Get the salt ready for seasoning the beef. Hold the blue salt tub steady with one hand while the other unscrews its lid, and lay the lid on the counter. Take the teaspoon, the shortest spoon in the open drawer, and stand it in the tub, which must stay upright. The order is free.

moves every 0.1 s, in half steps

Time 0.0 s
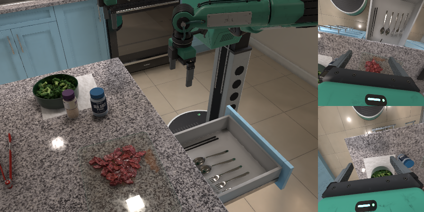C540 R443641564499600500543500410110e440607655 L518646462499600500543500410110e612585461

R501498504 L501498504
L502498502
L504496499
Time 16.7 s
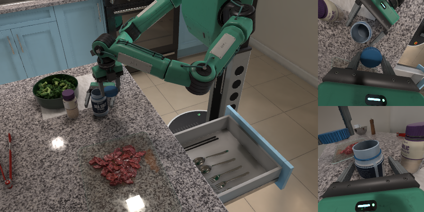C540 R433702488496514401400500504100e457685633 L450684485500600500589500545058e539649463

R502478579 L550572484500560498500
R503472587 L544576485500558500500
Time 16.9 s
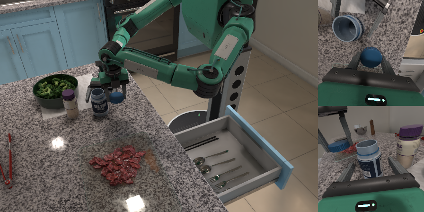C540 R433700496496514401400500504100e452681642 L455691483500600500597500525058e545651460

R504466591 L540578486502552500500
R507458593 L536574487500542500500
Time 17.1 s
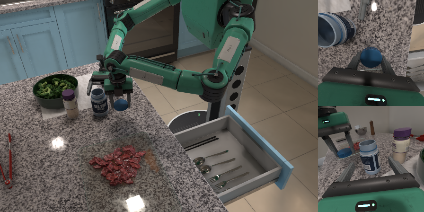C540 R433697505496514401400500504100e448675652 L459700481500600500600500505058e550654459

R506454591 L529568490500526500500
R505454587 L521560494500514500500
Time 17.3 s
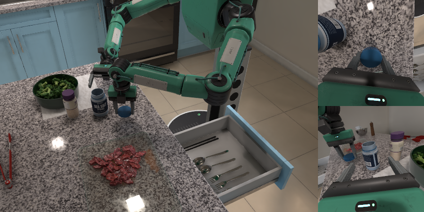C540 R434693515496514401400500504100e444668661 L463707479500600500600500494058e553657458

R505462566 L514546497
R505474544 L508532498
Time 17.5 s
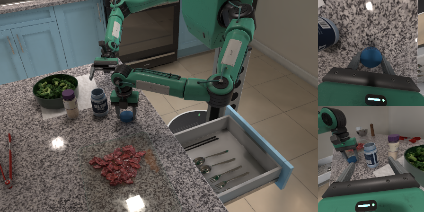C540 R434689522496514401400500504100e443663668 L464713479500600500600500492058e555659458

R504486522 L504518499
L502508500
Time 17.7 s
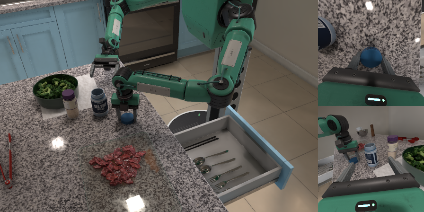C540 R434688525496514401400500504100e443661671 L464715479500600500600500492058e555660458

L502502502
hold
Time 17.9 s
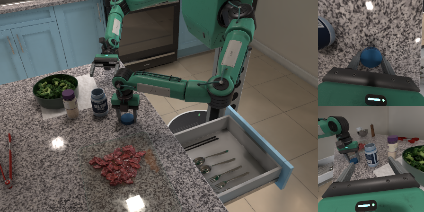C540 R434687525496514401400500504100e443662671 L464715479500600500600500492058e555660458

hold
hold
L502498502498500500522
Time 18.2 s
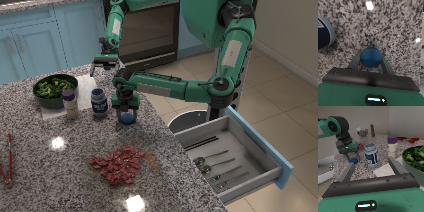C540 R434687525496514401400500504100e443662671 L464715479500600500600500492058e556660458

L502498502496500501500
L502498500496500499500
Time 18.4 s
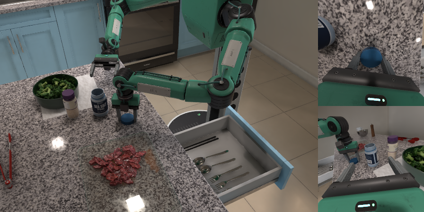C540 R434687525496514401400500504100e443662671 L464715478499600499600501492058e556660458

L500498500494502499500
L500496500494502499500
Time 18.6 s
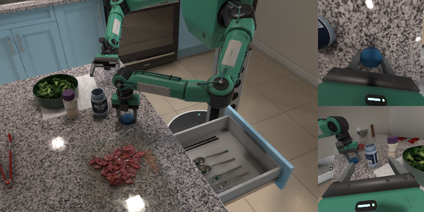C540 R434687525496514401400500504100e443662671 L464715478500600497600500492058e555660458

L500484500494500501500e492488500
L502470500494500501511
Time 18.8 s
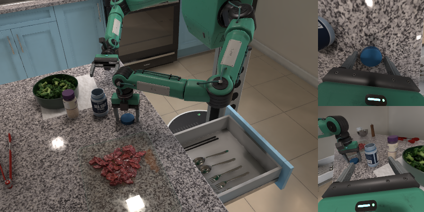C540 R434687525496514401400500504100e443662671 L464715478500600495600500492080e555659458

L511456496494504501500
L524452489494508501496
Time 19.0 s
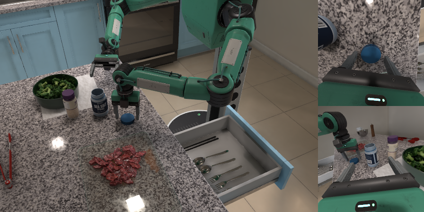C540 R434687525496514401400500504100e443662671 L465711478499600493600500491080e555657457

L548460476494518501500
L571478465494528501495
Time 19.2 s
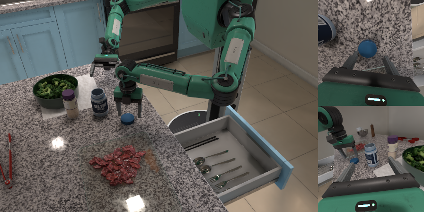C540 R434687525496514401400500504100e443662671 L469706475498600491599500485076e560655455

L587490456494534501500
L594496452496536501495
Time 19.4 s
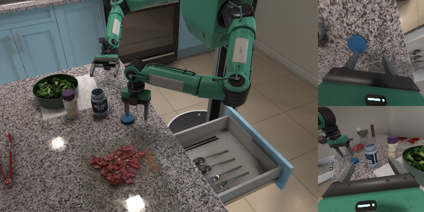C540 R434687525496514401400500504100e443662671 L478705471496599489596501473071e569653452

L596498452496538501500e604472479
L595498454494538501495
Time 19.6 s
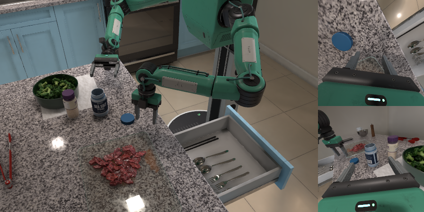C540 R434687525496514401400500504100e443662671 L488705465494599488592500460066e581650449

L595498454494538501500
L595498454496538503496
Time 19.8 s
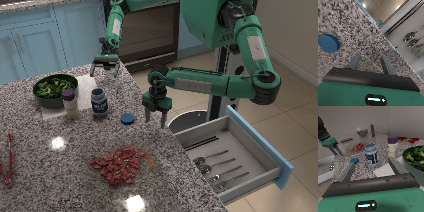C540 R434687525496514401400500504100e443662671 L497705460492599486585500448061e593647448

L595496454496538503500
L596496452495538503495
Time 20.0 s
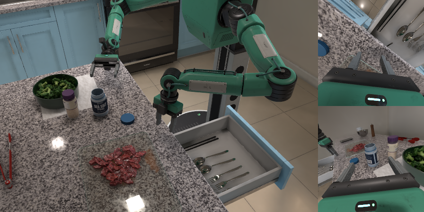C540 R434687525496514401400500504100e443662671 L507705455489598487577500437057e605643449

L593500455496538503500
L588506460496538503494
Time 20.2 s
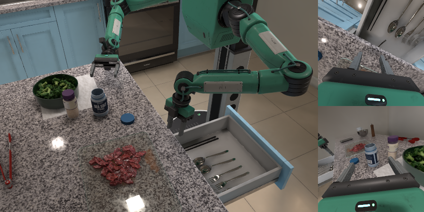C540 R435687525496514401400500504100e443662671 L517705450486598487568500427052e617638451

L580520463497538505500
L569536470497538505494
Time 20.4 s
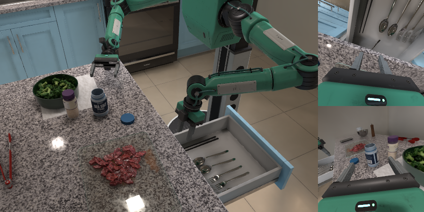C540 R434687525496514401400500504100e443662671 L525707446482598488557500418046e626634453

L558552474497538505500
L553562477497540505495
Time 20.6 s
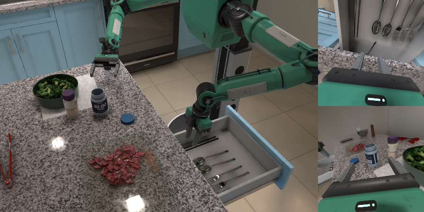C540 R434687525496514401400500504100e443662671 L532712443479597489545500411040e632631456

L549566478499538504500
L543560481499534504500
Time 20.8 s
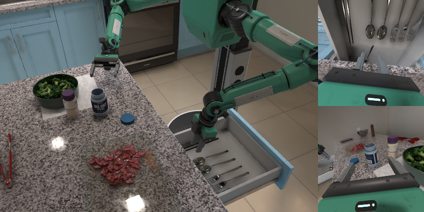C540 R434687525496514401400500504100e443662671 L537720440476597492532500405035e634629457

L534544487499526504500
L523528493498518502500
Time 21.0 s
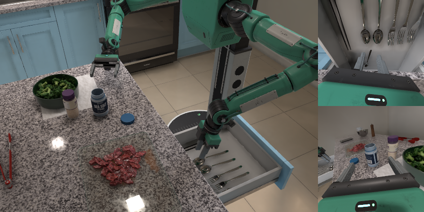C540 R434687524496514401400500504100e443662671 L540725438474596494523500403035e635628457

L512512498
L504502501500502500497
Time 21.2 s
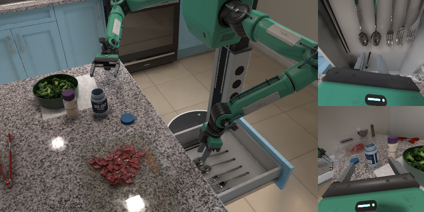C540 R434687525496514401400500504100e443662671 L542727438473596495519500402035e636628458

hold
hold
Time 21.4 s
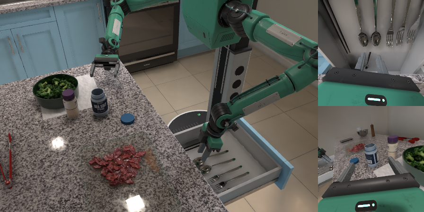C540 R434687525496514401400500504100e443662671 L542727438473596495519500402032e636628458

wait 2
L501498504
hold
L496504501497500507500
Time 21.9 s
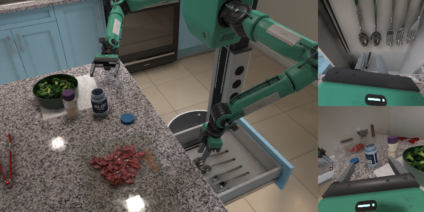C540 R434687525496514401400500504100e443662671 L542727438473596495519500402032e636628458

L490512500497502513500
L483524497496502521500
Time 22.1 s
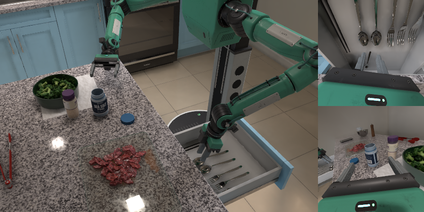C540 R434687525496514401400500504100e443662671 L541728438469595494519500402032e636628458

L473532495494502530500
L468538492493502536500
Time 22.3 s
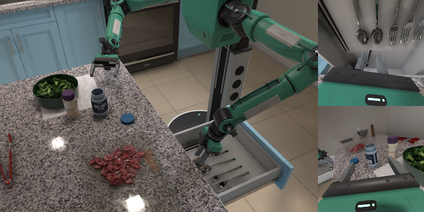C540 R434687525496514401400500504100e443662671 L538732437460591493518500402032e635629457

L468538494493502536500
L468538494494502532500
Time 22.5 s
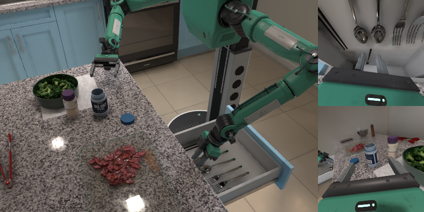C540 R434687525496514401400500504100e443662671 L534736436448585491517500401032e633631456

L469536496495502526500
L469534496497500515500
